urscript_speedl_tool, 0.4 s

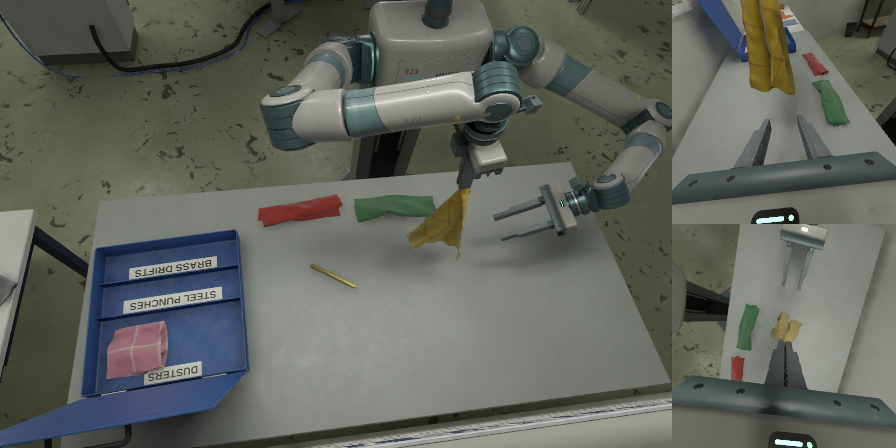R 293 713 466, 14 99 2, 18 0 -98, 2. L 479 968 492, -82 57 -9, -11 0 99, 49. Base. Camera 2045, 3 89 45, 100 -4 0

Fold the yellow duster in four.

speedl(in_tool([0.001, 0.020, 0.002, 0.06, -0.03, -0.66]), a=5) # right
rq_move(255) # right
speedl(in_tool([0.014, 0.005, 0.013, 0.03, 0.11, 0.00]), a=5) # left
rq_move(158) # left
set_base([0.000, 0.000, 0.000])
